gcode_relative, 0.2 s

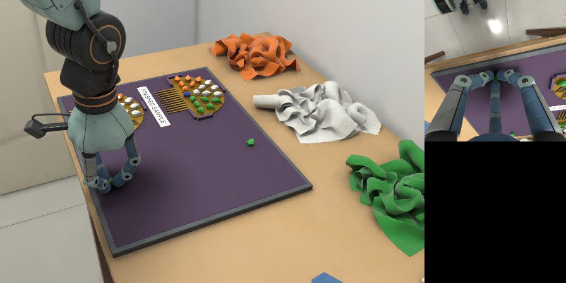R 366 138 830, 0 0 -100, 69 73 0, 9, tips 0 -12 147, 11 6 147, -11 6 146. Base. Camera 278 -388 1335, 36 69 -63, 90 -43 3

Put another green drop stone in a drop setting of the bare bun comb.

G91 G1 X0.9 Y0.8 Z9.9 A0.0 B0.0 C-1.0 S0.0
